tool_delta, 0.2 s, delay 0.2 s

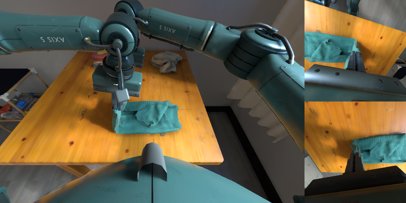R -104 295 381, -22 97 0, 97 22 1, 3. L -105 295 249, -22 98 0, -98 -22 0, 2. Base. Head 0 48. Camera 1206, 0 74 67, 100 0 0

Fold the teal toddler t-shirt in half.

R501494501500500500501 L499506501500500500501 B498494500
